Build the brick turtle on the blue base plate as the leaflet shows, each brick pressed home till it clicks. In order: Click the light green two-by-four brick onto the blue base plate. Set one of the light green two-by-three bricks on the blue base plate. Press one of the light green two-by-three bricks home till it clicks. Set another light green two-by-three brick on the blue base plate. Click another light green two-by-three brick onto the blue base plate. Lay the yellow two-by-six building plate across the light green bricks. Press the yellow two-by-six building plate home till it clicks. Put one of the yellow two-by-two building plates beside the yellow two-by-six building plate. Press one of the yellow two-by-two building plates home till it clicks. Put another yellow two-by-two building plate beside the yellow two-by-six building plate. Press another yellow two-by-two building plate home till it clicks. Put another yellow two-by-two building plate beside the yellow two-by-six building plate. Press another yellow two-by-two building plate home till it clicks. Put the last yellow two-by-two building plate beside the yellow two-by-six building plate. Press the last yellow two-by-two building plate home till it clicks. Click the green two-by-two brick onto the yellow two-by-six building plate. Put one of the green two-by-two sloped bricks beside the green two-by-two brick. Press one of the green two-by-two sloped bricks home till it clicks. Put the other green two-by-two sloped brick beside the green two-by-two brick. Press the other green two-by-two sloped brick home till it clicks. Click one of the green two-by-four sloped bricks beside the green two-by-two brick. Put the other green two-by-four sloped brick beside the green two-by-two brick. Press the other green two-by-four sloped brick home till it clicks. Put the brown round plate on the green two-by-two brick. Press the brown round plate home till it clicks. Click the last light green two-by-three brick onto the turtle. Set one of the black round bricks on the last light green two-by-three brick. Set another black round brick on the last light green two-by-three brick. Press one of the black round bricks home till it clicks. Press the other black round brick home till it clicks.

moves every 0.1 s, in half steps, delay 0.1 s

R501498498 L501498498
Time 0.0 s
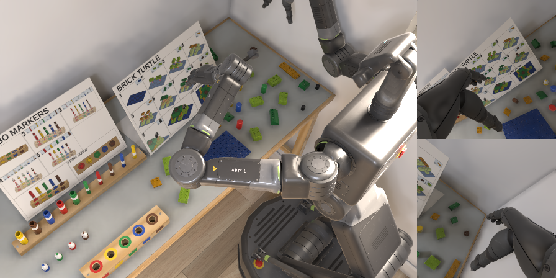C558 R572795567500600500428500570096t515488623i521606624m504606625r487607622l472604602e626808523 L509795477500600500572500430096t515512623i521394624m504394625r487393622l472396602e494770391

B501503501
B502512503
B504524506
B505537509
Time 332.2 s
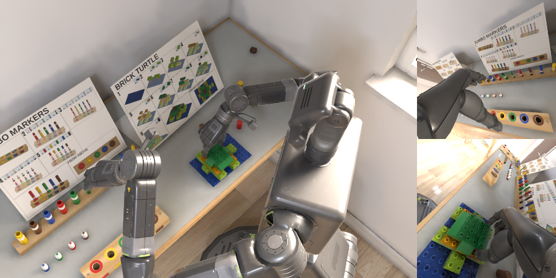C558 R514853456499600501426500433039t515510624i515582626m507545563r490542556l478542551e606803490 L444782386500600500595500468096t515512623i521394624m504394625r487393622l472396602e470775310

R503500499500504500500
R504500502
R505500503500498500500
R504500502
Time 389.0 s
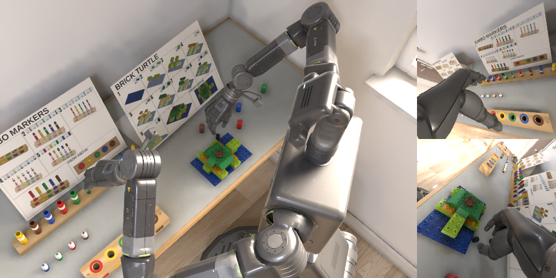C558 R520852476500600500422500437015t515525624i515567625m507544573r490540565l479539559e594757514 L444782386500600500595500468096t515512623i521394624m504394625r487393622l472396602e470774310

R501540498500510500500m500500501r500500501l500500501
R501532498t500501500i500499500
R500522500t500506499i500494499m500500499r500500499l500500498
R501512498t501510498i501490498m500500497r500500497l501500497
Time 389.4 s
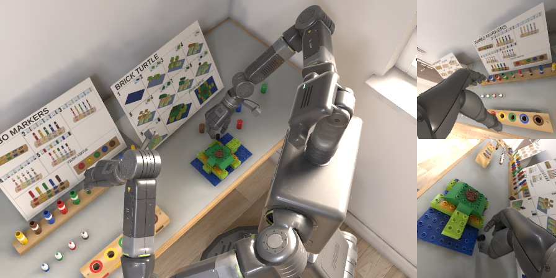C558 R520860476500600500419500442013t515527624i515567625m506543574r490540566l479539560e591760514 L444782386500600500595500468096t515512623i521394624m504394625r487393622l472396602e470774310

R501506498t500499500i500502500m499500500r500499500l501500500
Rt500496501i500504501m500500501r500500501l500500501
Rt499494502i499506502m500500502
Rt500498501i499502501
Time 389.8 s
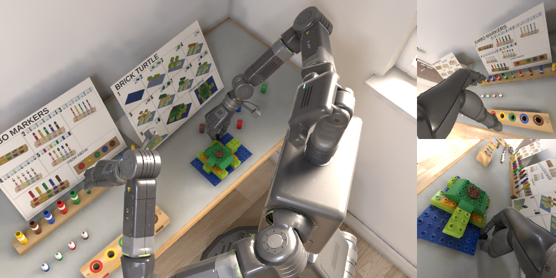C558 R520861476500600500419500442011t515528624i516566625m506543574r490540566l479539559e590760514 L444782386500600500595500468096t515512623i521394624m504394625r487393622l472396602e470774310

Ri499500500
Rt500506500i500495500
Rt500507500i500494500
R498498499
Rt500506500i501494500
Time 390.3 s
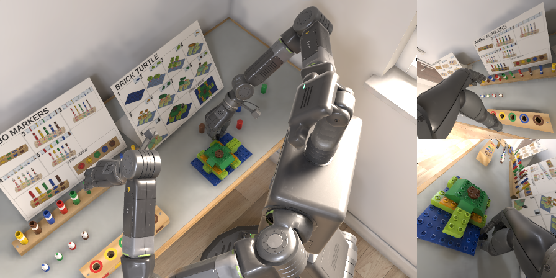C558 R520861476500600500419500442006t515532625i515563626m506543574r490540566l478539559e590760514 L444782386500600500595500468096t515512623i521394624m504394625r487393622l472396602e470774310

Rt500504500i501494500
Rt500504498i501495498
Rt501509497i501492497m500500498r500500498l501500498
Rt501513495i502489495m500500497r500500497
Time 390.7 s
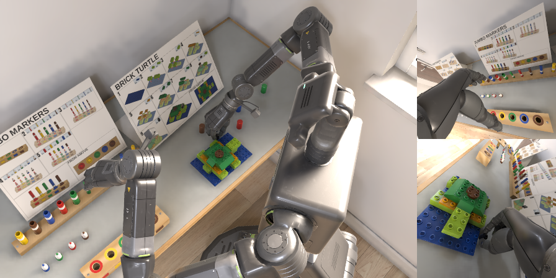C558 R520861477500600500419500442003t515534625i516560626m506543574r490540566l478539559e590760514 L444782386500600500595500468096t515512623i521394624m504394625r487393622l472396602e470774310

Rl501501497
R502496496i502489496m500500497r500500497
R502482496m500500497r500500497l501500497
R501466498m500500497l500500498
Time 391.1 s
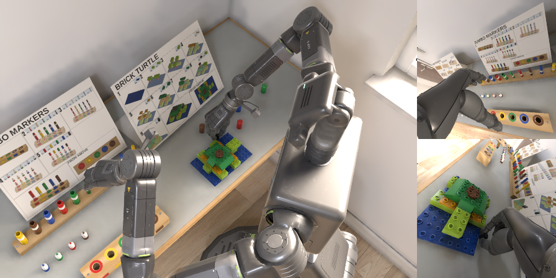C558 R520861476500600500419500442002t515535624i516560625m506544570r490540562l479540556e590760514 L444782386500600500595500468096t515512623i521394624m504394625r487393622l472396602e470774310

R506444494500494500500m500500497r500500497l500500498
R513430484500486500500m500500497l500500498
R530432469500476500500
R551448452500468500500t502511497m500500497r500501498l500501498
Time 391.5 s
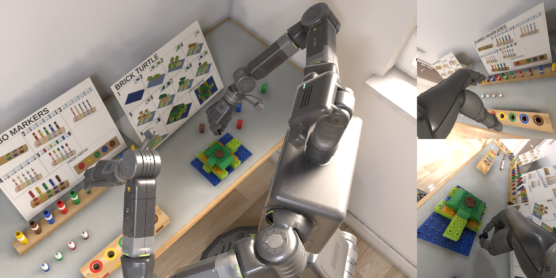C558 R522848474500600500424500435002t515535624i516560625m506544566r490540559l479540553e598755514 L444782386500600500595500468096t515512623i521394624m504394625r487393622l472396602e470774310

R555472448500468500500
R547492455500474500500
R529502470500484500500m500501498r500501498l500501499
hold
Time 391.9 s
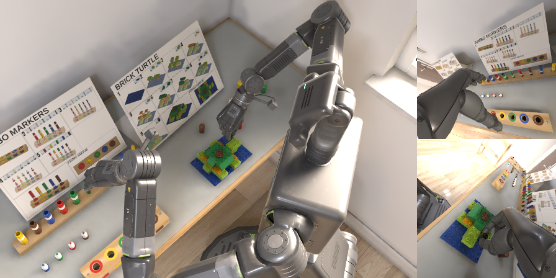C558 R532845465499600500437500422002t515535624i516560625m507544564r490541557l478541552e602753513 L444782386500600500595500468096t515512623i521394624m504394625r487393622l472396602e470774310

hold
Rr499502499
hold
R501502498
R501510498
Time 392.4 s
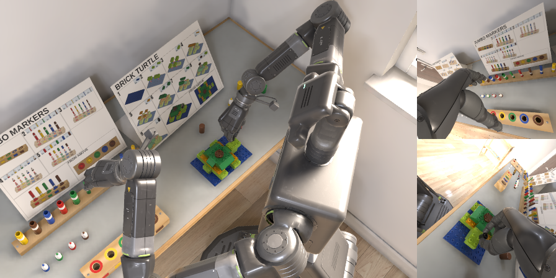C558 R532846465499600500437500422003t515535624i516560625m507545563r490543556l478542551e602753513 L444782386500600500595500468096t515512623i521394624m504394625r487393622l472396602e470774310

R501516498
R500514500
R498508499
R499506497
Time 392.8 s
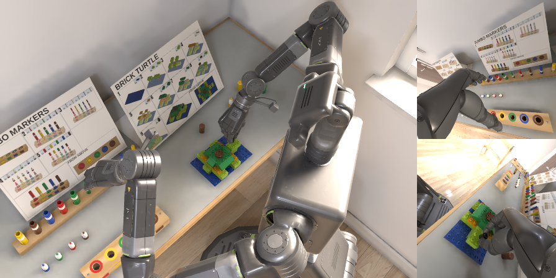C558 R532849465499600500437500422003t515535624i516560625m507545563r490543556l478542551e600754513 L444782386500600500595500468096t515512623i521394624m504394625r487393622l472396602e470774310

R499504497
R500502500
R498500499
R499498497
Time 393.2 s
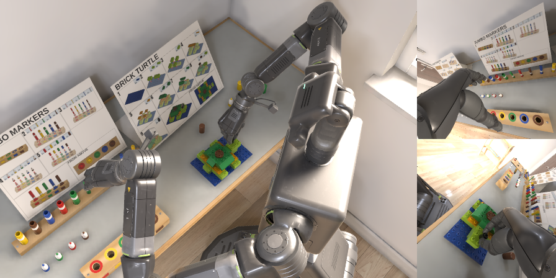C558 R532850465499600500437500422003t516535624i516560625m507545563r490543556l478542551e600754513 L444782386500600500595500468096t515512623i521394624m504394625r487393622l472396602e470774310

R500498496
R502498496
R504498497
R504498502
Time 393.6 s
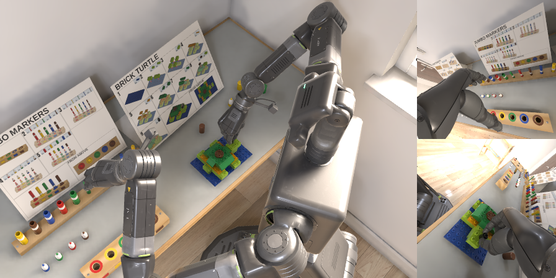C558 R532850465499600500437500422003t515535624i516560625m507545563r490543556l478542551e600754513 L444782386500600500595500468096t515512623i521394624m504394625r487393622l472396602e470774310

hold
R498500499
R497502496
R499506497
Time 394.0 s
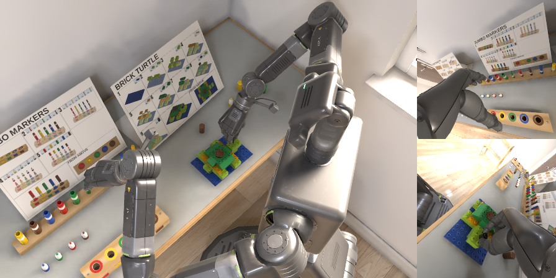C558 R532850465499600500437500422003t516535624i516560625m507545563r490543556l478542551e600754513 L444782386500600500595500468096t515512623i521394624m504394625r487393622l472396602e470774310

R499508497
hold
R499502497
hold
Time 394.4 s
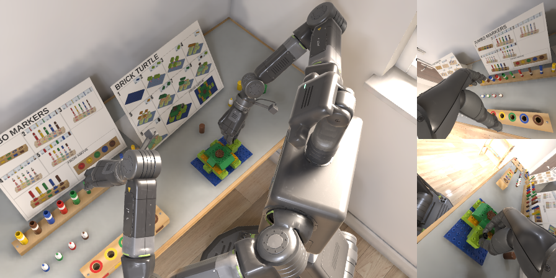C558 R532850465500600500437500422003t516535624i516560625m507545563r490543556l478542551e599755513 L444782386500600500595500468096t515512623i521394624m504394625r487393622l472396602e470774310

hold
Rt501507498i500493498
Rt500501500i500499500
Rt500499500i500501500
Rt500498500i500501500
Rt500498500i500502500
